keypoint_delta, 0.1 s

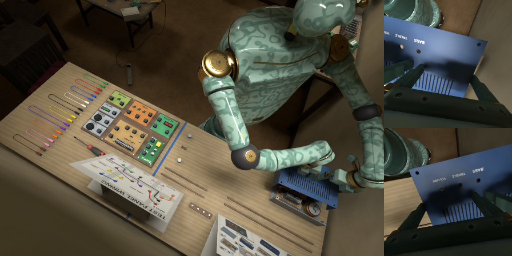R 549 856 235, 11 99 -5, 91 -12 -40, 110. L 686 850 174, -9 99 4, 91 10 -39, 110. Base. Camera 1034, 9 89 44, 100 -10 0

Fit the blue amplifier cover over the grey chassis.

R504498499503502499503498500 L495500501493503501494495502 B506503495
